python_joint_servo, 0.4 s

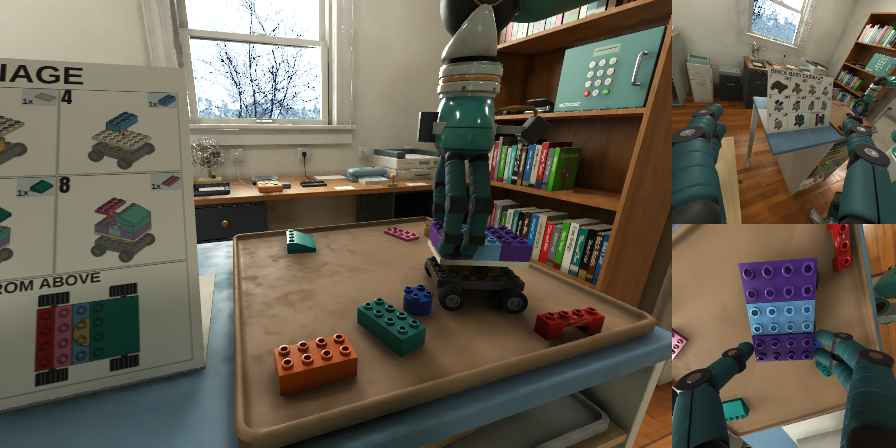R joints 69 109 -68 126 -80 72 86, 322 -406 967, 2 0 -100, -63 78 -1, 67, tips 0 -43 146, 12 42 147, -12 42 147. L joints 19 63 43 88 -59 88 -121, 421 455 1198, 58 -79 -19, -76 -61 22, 126, tips 0 75 145, 12 -74 147, -12 -74 147. Torso joints 481. Base. Head -45 17. Camera 174 -66 1081, 67 -68 -29, -71 -70 0
right.servo_j([1.199, 1.900, -1.180, 2.205, -1.402, 1.262, 1.500])
right.gripper.move(0.067)
right.move_thumb(0.000, -0.043, 0.146)
right.move_index(0.012, 0.042, 0.147)
right.move_middle(-0.012, 0.042, 0.147)
left.servo_j([0.323, 1.093, 0.743, 1.540, -1.027, 1.538, -2.118])
left.gripper.move(0.126)
left.move_thumb(0.000, 0.075, 0.145)
left.move_index(0.012, -0.074, 0.147)
left.move_middle(-0.012, -0.074, 0.147)
torso.move(0.481)
base.move(0.000, 0.000, 0.000)
head.move(-0.791, 0.297)

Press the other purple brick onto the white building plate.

right.servo_j([1.234, 1.883, -1.143, 2.187, -1.368, 1.326, 1.509])
right.gripper.move(0.069)
right.move_thumb(0.000, -0.044, 0.145)
left.servo_j([0.323, 1.093, 0.743, 1.539, -1.027, 1.538, -2.119])
